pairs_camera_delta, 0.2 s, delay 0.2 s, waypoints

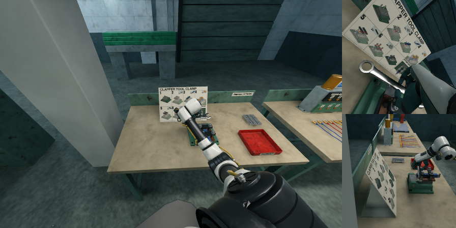R 165 31 810, 27 73 63, 8 -67 73, 6, tips 17 31 108, 18 60 108, 6 45 63, -10 42 57, -22 42 52. Base. Camera 1568, 0 -76 -65

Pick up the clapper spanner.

position x=-40 y=+2 z=+28 rotation rx=-0.6 ry=+1.4 rz=-4.7 grip=-6 thumb thumb_x=+0 thumb_y=+3 thumb_z=-4 index index_x=+1 index_y=-5 index_z=-2 middle middle_x=+0 middle_y=+0 middle_z=+0 ring ring_x=+0 ring_y=+0 ring_z=+1 little little_x=+0 little_y=+0 little_z=+0 | base forward=+0 left=+1 turn_left=+0.0
